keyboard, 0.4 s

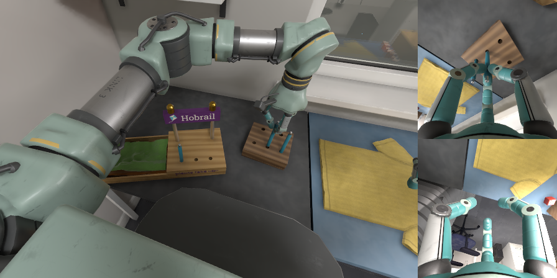R 396 309 126, 0 100 0, 87 0 -49, 44, tips 0 -30 147, 26 15 147, -26 15 147. L 197 412 368, 0 100 -1, -83 0 56, 6, tips 0 10 146, 9 -5 146, -11 -6 146. Base. Head 19 52. Camera 559, 0 79 61, 100 0 0

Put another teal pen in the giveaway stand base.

L> a50 r26 s29 e3 x6
